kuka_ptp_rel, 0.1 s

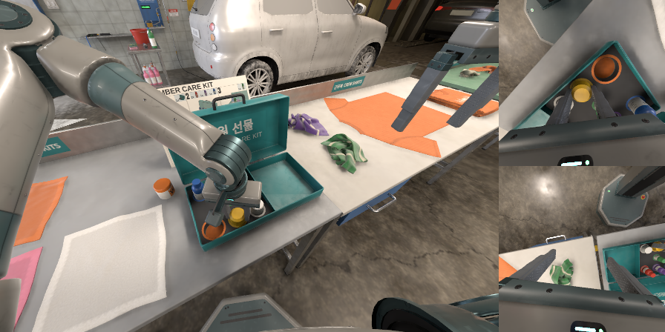R joints -4 121 27 113 -53 96 -147, 410 -440 1161, 0 0 -100, 0 100 0, 128. L joints 113 10 -109 135 89 -66 108, 387 -7 894, 13 -3 -99, 25 97 0, 46. Torso joints 622. Base. Head -7 45. Camera 135 -12 1350, 70 -8 -71, -12 -99 0

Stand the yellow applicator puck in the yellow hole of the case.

L: PTP_REL {A1 0.01, A2 0.01, A3 0.01, A4 -0.01, A5 0.06, A6 -0.01, A7 -0.06}
L: GRIP(60.9)
